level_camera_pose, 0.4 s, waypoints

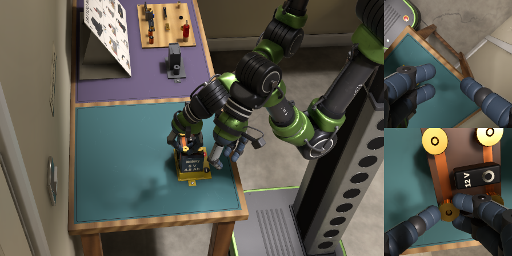R 56 1237 1017, 0 100 0, 100 0 7, 10, tips 0 -16 143, 12 13 145, -12 11 145. L 136 952 755, 0 100 0, -68 0 -74, 25, tips 0 21 145, 12 -21 147, -12 -20 147. Base. Camera 1365, 5 75 66, 100 -6 0
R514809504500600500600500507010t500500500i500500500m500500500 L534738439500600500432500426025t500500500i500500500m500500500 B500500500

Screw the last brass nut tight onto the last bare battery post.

R514809504500600500558500419000t500515494i500486495m500490496 L534738439500600501432501427024i500501500
